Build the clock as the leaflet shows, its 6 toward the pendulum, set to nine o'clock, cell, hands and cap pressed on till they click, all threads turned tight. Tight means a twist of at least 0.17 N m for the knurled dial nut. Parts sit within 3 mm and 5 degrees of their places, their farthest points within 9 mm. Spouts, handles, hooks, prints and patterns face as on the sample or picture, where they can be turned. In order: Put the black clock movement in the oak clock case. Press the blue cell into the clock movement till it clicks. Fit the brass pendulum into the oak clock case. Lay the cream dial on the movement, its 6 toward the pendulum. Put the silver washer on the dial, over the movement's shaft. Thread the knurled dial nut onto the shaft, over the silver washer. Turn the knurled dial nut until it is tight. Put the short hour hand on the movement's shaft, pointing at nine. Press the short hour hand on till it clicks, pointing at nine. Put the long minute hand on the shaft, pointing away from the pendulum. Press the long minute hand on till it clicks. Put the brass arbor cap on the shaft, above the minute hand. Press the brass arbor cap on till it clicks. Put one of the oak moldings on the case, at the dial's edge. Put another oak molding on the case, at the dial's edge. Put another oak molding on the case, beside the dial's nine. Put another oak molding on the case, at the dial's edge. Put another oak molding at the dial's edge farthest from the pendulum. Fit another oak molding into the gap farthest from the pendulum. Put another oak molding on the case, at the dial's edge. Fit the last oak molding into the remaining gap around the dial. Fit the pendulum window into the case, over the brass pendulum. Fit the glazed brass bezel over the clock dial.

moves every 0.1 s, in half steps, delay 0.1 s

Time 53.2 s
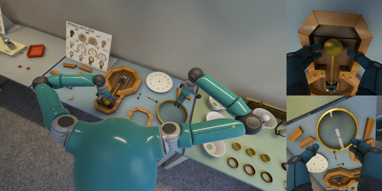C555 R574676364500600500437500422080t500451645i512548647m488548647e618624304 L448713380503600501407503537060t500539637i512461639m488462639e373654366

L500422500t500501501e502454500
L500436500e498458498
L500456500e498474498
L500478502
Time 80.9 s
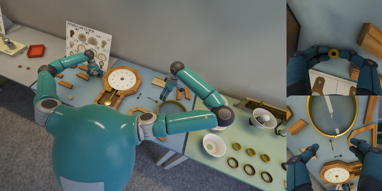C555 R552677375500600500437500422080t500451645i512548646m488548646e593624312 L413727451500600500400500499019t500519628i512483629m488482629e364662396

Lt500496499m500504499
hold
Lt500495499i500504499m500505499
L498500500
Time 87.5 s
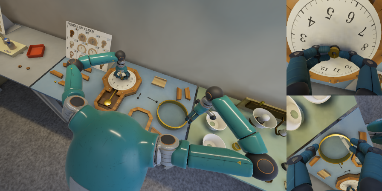C555 R589677336500600500418500442080t500451645i512548646m488548646e611624265 L471715437500600500400500504019t500519630i512483630m488483630e404656407

hold
L500504500
L500508500
hold
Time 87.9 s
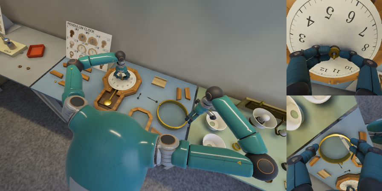C555 R589676336500600500418500442080t500451645i512548646m488548646e611624265 L472715437500600500400500504019t500519630i512483630m488483630e404656407

hold
L500506500500524500500
L500506500500552502500t500494497i500504499m500505498
L500504500500580502500
L502504500500598502500
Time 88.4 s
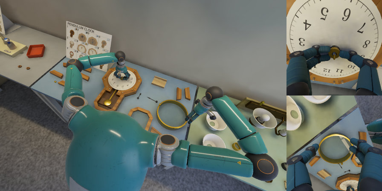C555 R589676336500600500418500442080t500451645i512548646m488548646e611624265 L472716437500600500404500529019t500520630i512484629m488484629e404656407

L502504500500606502500
L502504500500608502500
L502506498500610502500
L502506498500610502500
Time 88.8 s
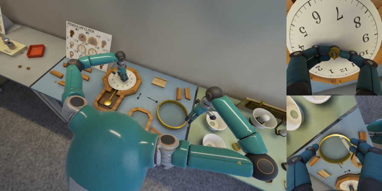C555 R589676336500600500418500442080t500451645i512548646m488548646e611624265 L472716437500600500444500583019t500520630i512484629m488484629e404656407

L502504498500610502500
L502504498500610502500e500492500
L502504498500610500500
L502504498500610500500
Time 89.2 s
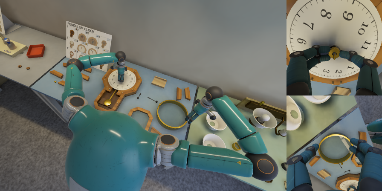C555 R589676336500600500418500442080t500451645i512548646m488548646e611624265 L472716437499600500523500597019t500520630i512484629m488484629e404655407

L503504496500610502500
L503504496500610502500
L503504496500610500500
L501504496500610500500
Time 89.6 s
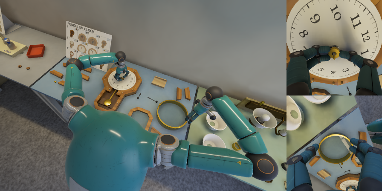C555 R589677336500600500418500442080t500451645i512548646m488548646e611624265 L472716437500600500591500542019t500519629i512483630m488484629e404654407

L501504496500610500500
L501506496500610502500
L501506496500610502500
L500504498500610502500
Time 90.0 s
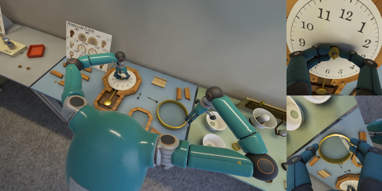C555 R589676336500600500418500442080t500451645i512548646m488548646e611624265 L472716437500600501596500472019t500519629i512483630m488484629e404654407

L498504498498610502500
L498504498498610502500e498494500
L498504498500610500500
L498504500500610500500
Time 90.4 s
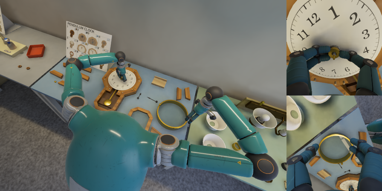C555 R589677336500600500418500442080t500451645i512548646m488548646e611624265 L471716437500600501536501407019t500519629i512483630m488483629e403653406

L500506500498610502500
L500506500498608502500
L500504500500608502500
L500504500500606502500t500494497m500504499
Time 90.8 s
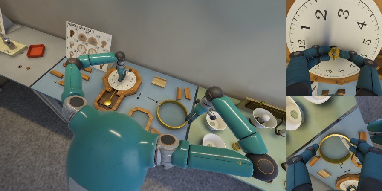C555 R589676336500600500418500442080t500451645i512548646m488548646e611624265 L471716437501600500467500406019t500519629i512483630m488483629e403653407

L500504500500590502500
L500504500500566502500
L500504500500538502500
hold
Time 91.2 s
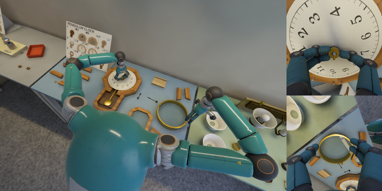C555 R589676336500600500418500442080t500451645i512548646m488548646e611624265 L471716437500600501415500448019t500519629i512483630m488483630e404653407

hold
L500502500498500500500t500495498i500503499m500503499
Lt500498500i500501500m500501500
Lt500501500i500499500m500499500
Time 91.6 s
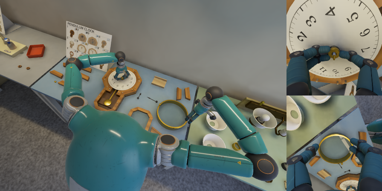C555 R589676336500600500418500442080t500451645i512548646m488548646e611624265 L471716437500600500413500450019t500519629i512483630m488483630e404653407

L500500500t500502500i500498500m500498500
L500498500t500504500i500496500m500496500
L498494498502496500500t500505500i500495500m500495500
L498494498502474500500t500505499i500494500m500494500
L500498498500448500500t500503500
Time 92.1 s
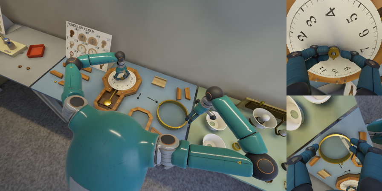C555 R589676336500600500418500442080t500451645i512548646m488548646e611624265 L471715437500600501418500443030t500525629i512478630m488478630e403653406

L502500498500422500500i500497501m500497501e502494500
L502500500500402498500
L502500500500392498500
L500502500500390498500
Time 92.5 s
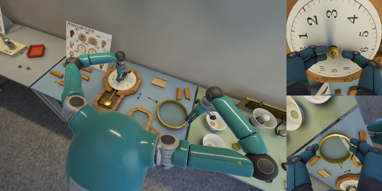C555 R589676336500600500418500442080t500451645i512548646m488548646e611624265 L472715437500600500473500404034t500526630i512475631m488475631e404653407

L500500500500390498500
L500500500500390500500
L502500500500390500500
L502500500500390498500e504496503
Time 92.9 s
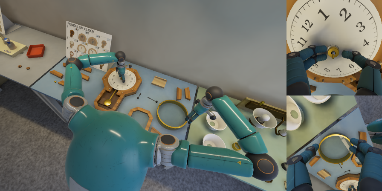C555 R589676336500600500418500442080t500451645i512548646m488548646e611624265 L472715437500600500543500410034t500526630i512475631m488475631e404653407

L502500500500390498500
L500500502500390498500
L500500502500390498500
L500502502500388500500
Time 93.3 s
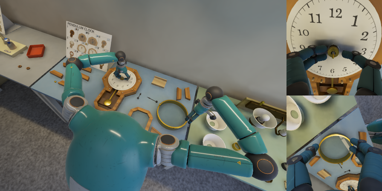C555 R589676336500600500418500442080t500451645i512548646m488548646e611624265 L472715437500600500596500471034t500526630i512475631m488475631e404653407

L502500502500388500500
L500500502500390498500
L498500500500390498500
L498500500500390498500e500496500
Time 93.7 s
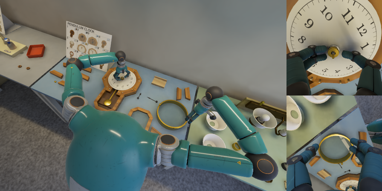C555 R589676336500600500418500442080t500451645i512548646m488548646e611624265 L472715437500600500580500560034t500526630i512475631m488475631e404654407

L500500500500388500500
L500500502500388500500
L498502500500390498500
L498500500500390498500
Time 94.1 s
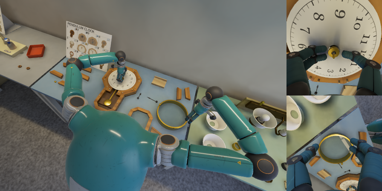C555 R589677336500600500418500442080t500451645i512548646m488548646e611624265 L472715438500600500520500598034t500526630i512475631m488475631e404654407

L498500500500390498500
L500500500500390498500
L498500500500388500500e500496500
L498500498500390500500
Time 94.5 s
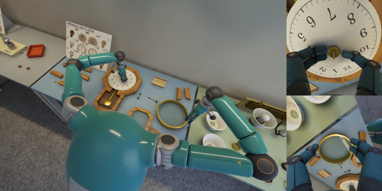C555 R589677336500600500418500442080t500451645i512548646m488548646e611624265 L471715437500600500441500581034t500526630i512475631m488475631e403655406

L500500498500390498500
L500500498500394498500t500494500i500504500m500504500
L500500500500412498500t500493500i500505500m500505500
L500500500500434500500i500505500m500505500
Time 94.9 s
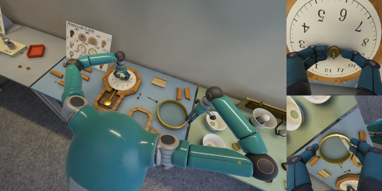C555 R589677336500600500418500442080t500451645i512548646m488548646e611624265 L471715437500600500400500508027t500522630i512478631m488478631e403655406

L500500500500462500500i500505500m500505500
L500500500i500505500m500505500
Lt500503500i500505500m500505500
Li500505500m500500499
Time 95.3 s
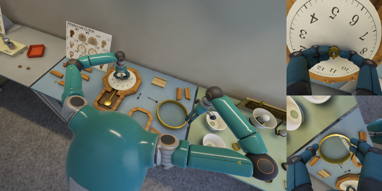C555 R589676336500600500418500442080t500451645i512548646m488548646e611624265 L471715437500600500400500491020t500520630i512483631m488482631e403655406

Lt500499499i500501499m500501499
L498500500500504500500t500495498i500502498m500503498
L498500500500526500500
L500500500500552500500
L500500500500578502500i500503499m500504499
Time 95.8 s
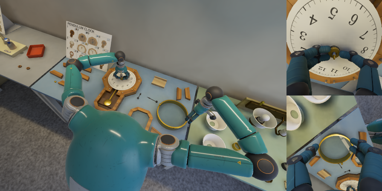C555 R589677336500600500418500442080t500451645i512548646m488548646e611624265 L471715437500600500400500505019t500520629i512484630m488483630e403655406

L500500502500598502500
L502500502500608502500t500496498i500504498m500505498
L502500502500610500500t500495498i500505498m500505498
L502500500500612500500t500494498m500506498e504492503
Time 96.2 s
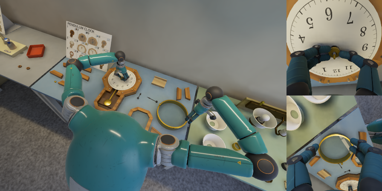C555 R589676336500600500418500442080t500451645i512548646m488548646e611624265 L471715437500600500429500570018t500520629i512484630m488484630e403655406

L502500500500612502500
L502500500500610502500
L502502500500610502500i500506497m500506497
L502502500500610502500
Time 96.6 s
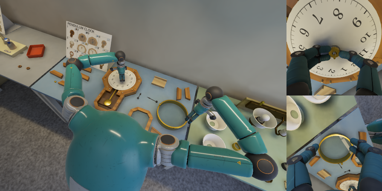C555 R589676336500600500418500442080t500451645i512548646m488548646e611624265 L471715437500600500504500600018t500519629i512484631m488484631e404654407

L502502498500610502500
L502502498500612500500
L502502498500612500500
L503502496500610502500
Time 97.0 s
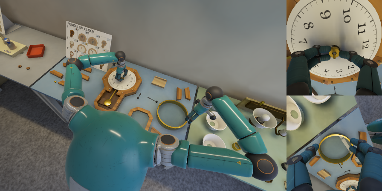C555 R589676336500600500418500442080t500451645i512548646m488548646e611624265 L471715438500600501570499572018t500519629i512484631m488484631e404654407

L503502496500610502500
L503502494500612502500e502492500
L503502494500612502500
L503502494500610502500
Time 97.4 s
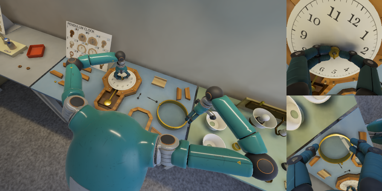C555 R589676336500600500418500442080t500451645i512548646m488548646e611624265 L472715437500600501599500486018t500519629i512484631m488484631e404653407

L503502496498610502500
L501502496498612502500
L501502496500612500500
L499502496500612500500
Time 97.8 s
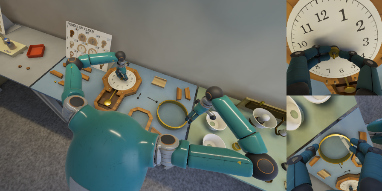C555 R589677336500600500418500442080t500451645i512548646m488548646e611624265 L472715437500600500565500424018t500519629i512484631m488483631e404653407

L499502496500610502500
L499502496500610502500
L499502496500612502500
L496502497500612502500
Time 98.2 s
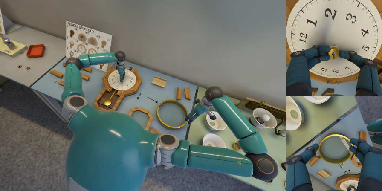C555 R589677336500600500418500442080t500451645i512548646m488548646e611624265 L472715437500600501477501403018t500519629i512484631m488483631e403653407

L496502497500606502500
L496502497500588502500
L496502499500568502500
L496502499500538502500
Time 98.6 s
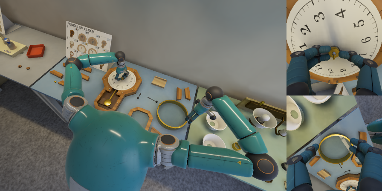C555 R589677336500600500418500442080t500451645i512548646m488548646e611624265 L472715437500600501422501437018t500519629i512484631m488483631e403653406

hold
hold
L498500498t500497499i500505498m500506497
Lt500499499i500502499m500502499
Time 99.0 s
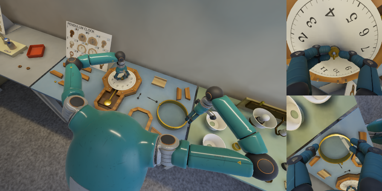C555 R589677336500600500418500442080t500451645i512548646m488548646e611624265 L471715437500600501413500451018t500519629i512484631m488483631e403653407

L498500498500500500500t500501500i500499500m500499500
Lt500502500i500498500m500498500
L498500500t500504500i500496500m500496500
L498500500500494500500t500505500i500495500m500496500e498492500
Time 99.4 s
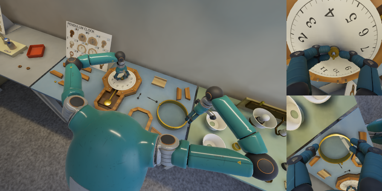C555 R589676336500600500418500442080t500451645i512548646m488548646e611624265 L471715437500600501413500452021t500520629i512483631m488481631e403653406

L498500500500474500500t500505500i500493500m500493500
L500500500500448500500m500495500
L502500500500420498500
L502500500500400498500
